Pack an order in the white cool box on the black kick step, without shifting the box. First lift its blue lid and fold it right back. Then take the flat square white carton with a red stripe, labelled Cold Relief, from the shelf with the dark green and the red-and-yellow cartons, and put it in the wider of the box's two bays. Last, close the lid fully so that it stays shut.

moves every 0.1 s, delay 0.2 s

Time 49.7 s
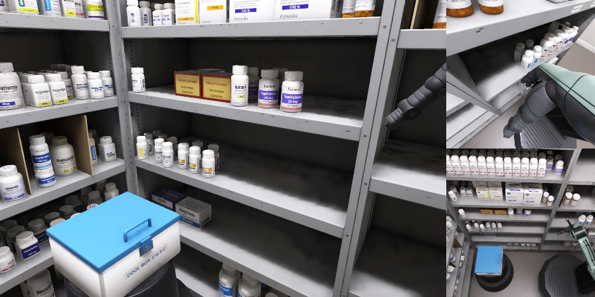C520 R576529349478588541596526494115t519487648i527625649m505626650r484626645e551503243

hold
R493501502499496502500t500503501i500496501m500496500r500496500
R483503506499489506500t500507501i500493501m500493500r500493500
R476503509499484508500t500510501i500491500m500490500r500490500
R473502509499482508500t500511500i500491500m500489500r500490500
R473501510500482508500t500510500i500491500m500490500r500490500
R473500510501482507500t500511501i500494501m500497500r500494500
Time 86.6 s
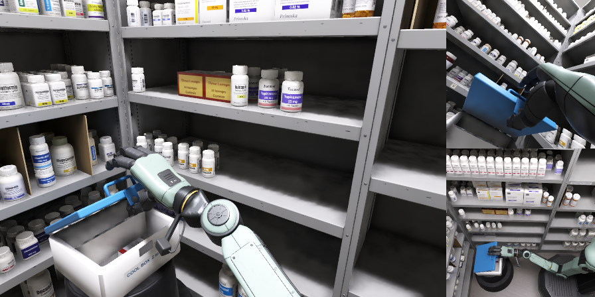C520 R445578398427545552463411526085t520504649i527609650m505608650r483609645e547601296

R514529491499500499500
R510528494499500499500
R506525496
R503523498
R501520499
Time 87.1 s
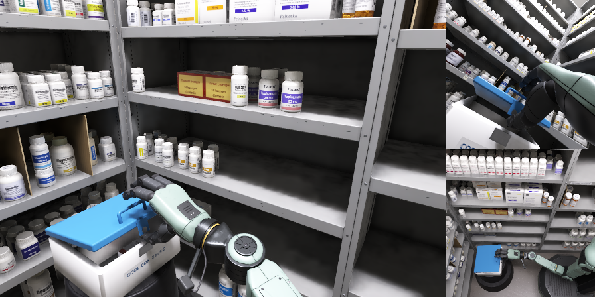C520 R454593392428546551462411527085t520504649i527609650m505608650r483609645e554602285

R501518499
R505516497
R512514492
R512509491
R506503496
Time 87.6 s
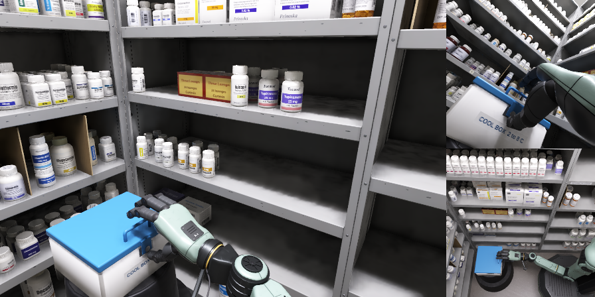C520 R456604391428547551462412527085t520504649i527609650m505608650r483609645e555602283

hold
hold
hold
R507489495499500499500t500496500i500504500m500504500r500505500
R513477491t500493500i500507500m500507500r500508500
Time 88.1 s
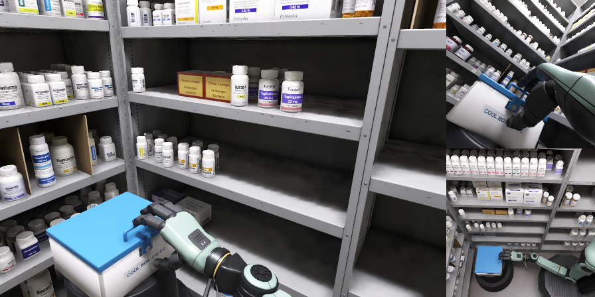C520 R459606389428547551462412527085t520504649i527609650m505608650r483609645e557602280

R511471493499500498500
R506469497498500498500
R503467498498500498500
R502465498498500497500
R502463498498500497500
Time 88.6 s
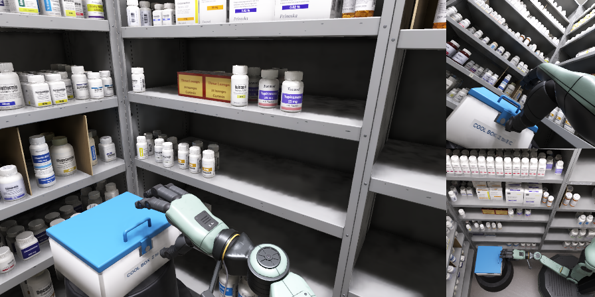C520 R463593385429550550459414530099t519497649i527616650m505615650r483616645e558602277

R503460498498500496500
R503458498498500496500
R502471499498500498500
R501489500
hold
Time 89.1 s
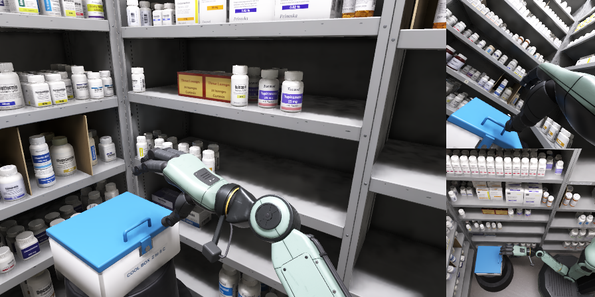C520 R465572384433557548454418533099t519497649i527616650m505615650r483616645e556602282

hold
hold
hold
hold
hold
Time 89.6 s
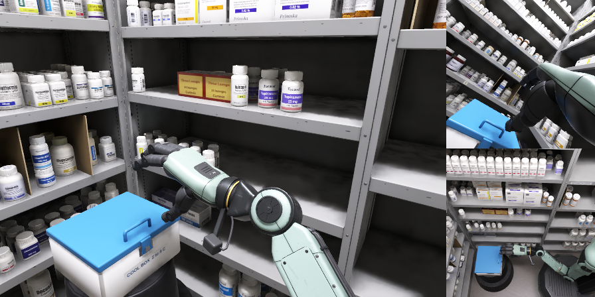C520 R465571384433557547453418533099t519497649i527616650m505615650r483616645e555602283

hold
hold
hold
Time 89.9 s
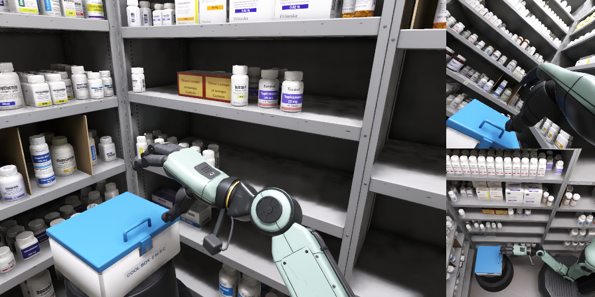C520 R465571384433557547454418533099t519497649i527616650m505615650r483616645e555602283

hold
hold
hold
hold
hold
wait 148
done
